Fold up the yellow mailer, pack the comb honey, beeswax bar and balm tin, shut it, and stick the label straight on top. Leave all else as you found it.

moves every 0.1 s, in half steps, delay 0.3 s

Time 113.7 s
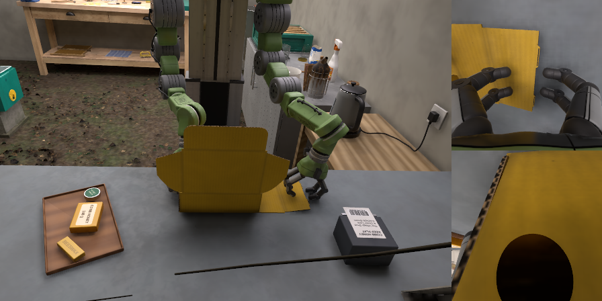C533 R478666441495583444600507501005t518485629i518507626m482507629r482486629e455619549 L574668452481598499598519506046t519531630i518469631m482469631r482531631e562606526

L486498495
R500532502 L480500495
R500534502 L480500495
L482494497
Re498504504 L484486497500500502500e496502500
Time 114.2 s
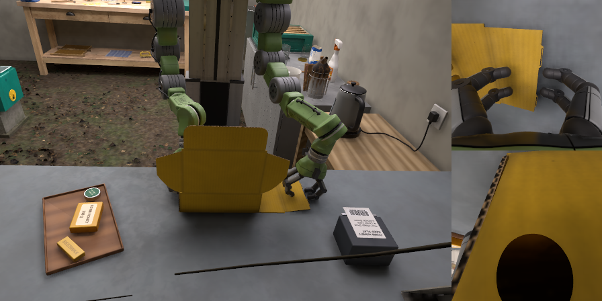C533 R478666441495582444600507501005t518485628i518507625m482507629r482486629e455619549 L572668452481598498598519506046t519531630i518469631m482469631r482531631e562606526

L484480497502500504500r500497499e498498498
L482474497502500506500t500497500
L478472494500500506500t500496500r500495499
L476474496500500506500t500495499
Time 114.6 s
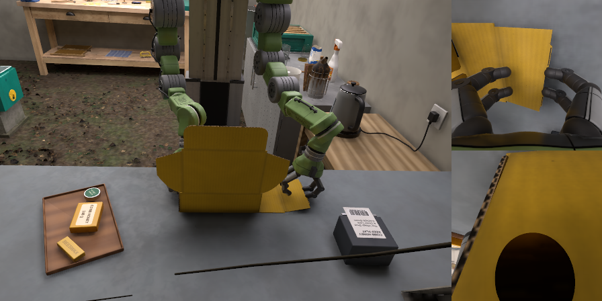C533 R478666441495582444600507501005t518485628i518506625m482506628r482485629e455619548 L570666451481598498598519506049t519534631i518469631m482469631r482534631e561606526

L476480496502500506500r500494499
L478488496502500506500t500494499
L482498497r500494499
Lt499495500r500494499
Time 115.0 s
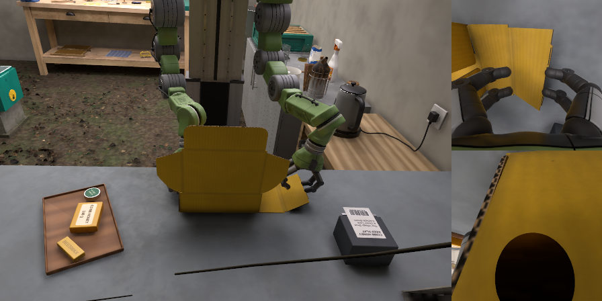C533 R478666441495582444600507501005t518485628i518506625m482506628r482485629e455618548 L567659451478598498597522506049t519534631i518469631m482469631r482534631e560604526

L490508497t499495501
hold
hold
Lt500500501
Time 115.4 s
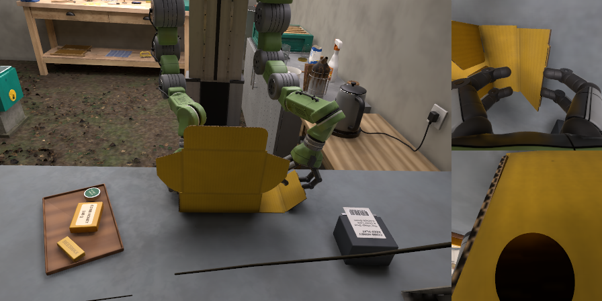C533 R478666441495582444600507501005t518485628i518506625m482506628r482485629e455618548 L565656451477597498597523507046t519531630i518469631m482469631r482532630e560603526

Lt501502500r500499501
Lt501503500r500500501
L498500498500500504500r500501501
L498498496499500508500t500502500
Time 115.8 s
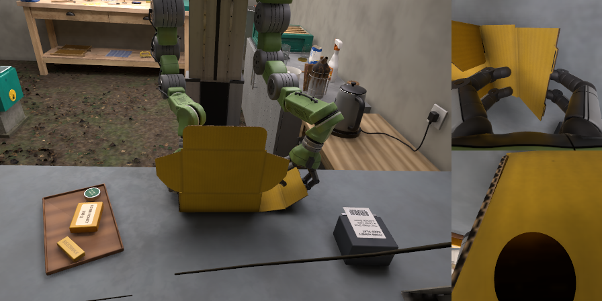C533 R478666441495582444600506501005t518485628i518507625m482507628r482485629e455619549 L564657451476597498597524506042t518527631i518469631m482469631r482528630e560603526

L496492496501500516500r500501500
R500534504 L492484497500500526500
L488476497498500532500
L484466497497500534500
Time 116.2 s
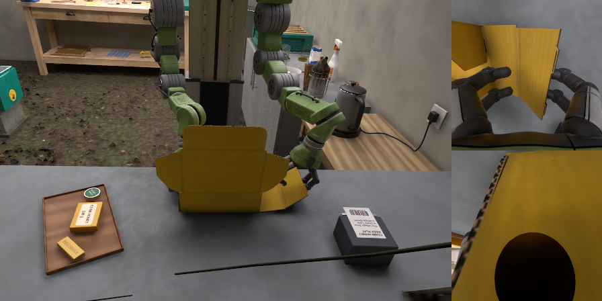C533 R478666441495582443600507501005t518485628i518507625m482507628r482485629e455618549 L564657451474596498596526506045t519530631i518469631m482469631r482529631e560603526

L480458496497500534500r500500499
L474454494498500532500
L468456496500502528500t500499499
L462456495500502526500
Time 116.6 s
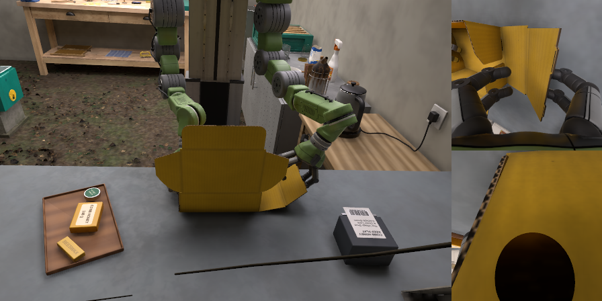C533 R478666441495582443600506501005t518485628i518507625m482506628r482485629e455619549 L561651451453588497588547506046t518531631i518469631m482469631r482531631e565599525

L458460495498500524500
L454464495498500524500r500499500
L450470494498500522500
L446476494500500520500
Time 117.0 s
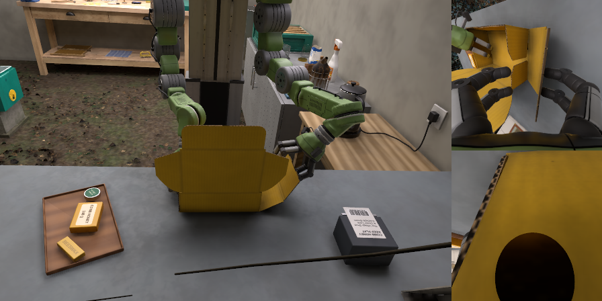C533 R478666441495582443600506501005t518485628i518507625m482506628r482485629e455619549 L554641450436577496577564505046t518531630i518469631m482469631r482531630e566595524

L444482494501500516500
L442488494499500512500
L440494493499500510500r500500501
L438500493499500508500
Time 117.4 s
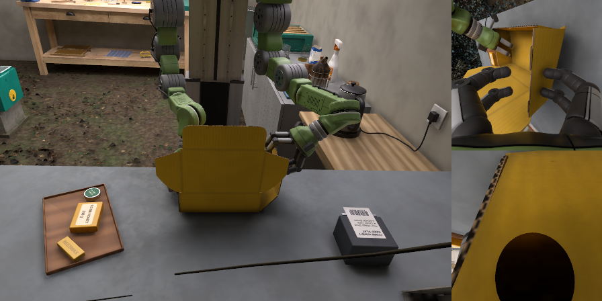C533 R478666441495582443600506501005t518485628i518507625m482506628r482485629e455619549 L544634450425566495566575504046t518531630i518469631m482469631r482531630e565593525

L440506493500500506500
L440512493
L450514494
L460512495
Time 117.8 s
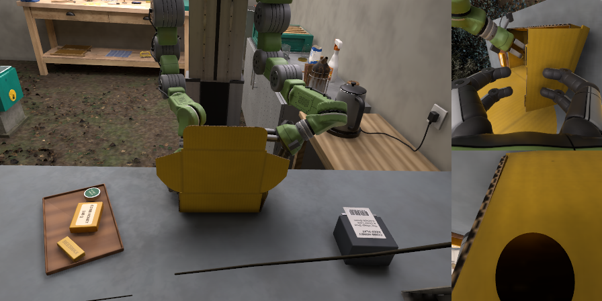C533 R478666441495582443600507501005t518485628i518506625m482507628r482485629e455619549 L531632449420560494560580504046t518531630i518469631m482469631r482531631e561595526

L476510496
Lt500500501
hold
hold
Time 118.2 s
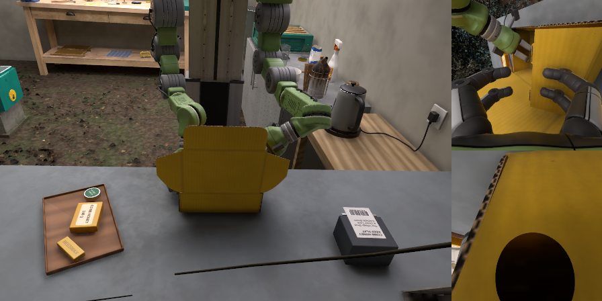C533 R478666441495582443600507501005t518485628i518506625m482507628r482485629e455619549 L521634448420559494559580504046t518531630i518469631m482469631r482531631e557597527

L514498503
L535494511
L565492519502500502500
L589494523r500501500
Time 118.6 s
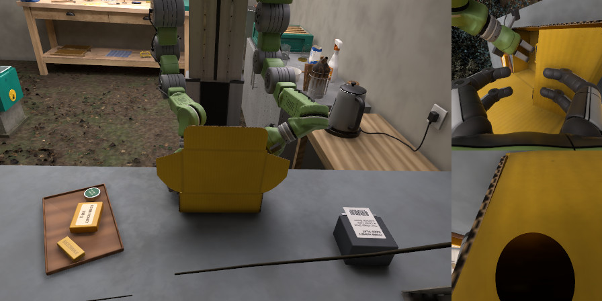C533 R478666441495582443600507501005t518485628i518506625m482507628r482485629e455619549 L520634448420560494559580504046t518531631i518469631m482469631r482531631e556598527

L601500516500500504500
L606506508
L606512504
L604518504502502502500
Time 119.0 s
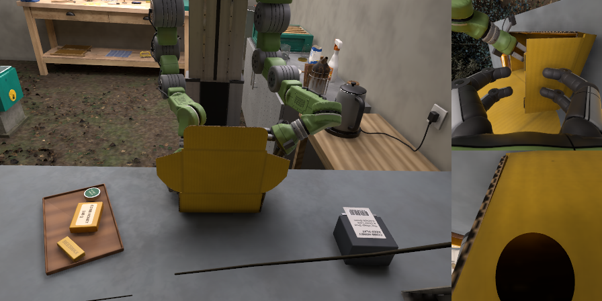C533 R478666441495582443600507501005t518485628i518506625m482507628r482485629e455619549 L529632451419559494559581504046t518531631i518469631m482469631r482530631e561596529

L600524504
L592532503500500502500
L574550504
L552568502
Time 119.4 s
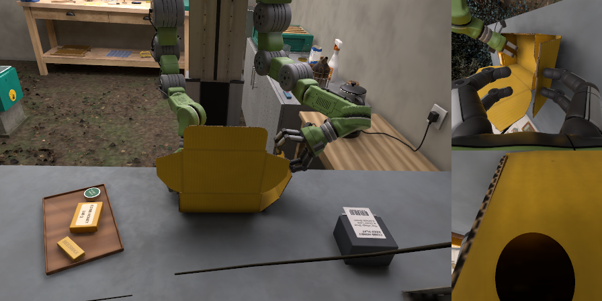C533 R478666441495582443600507501005t518485628i518506625m482507628r482485629e455619549 L554634454418557495556582504046t518531631i518469631m482469631r482531631e571592525

L526576500
L504574496
L480560497
L462540495
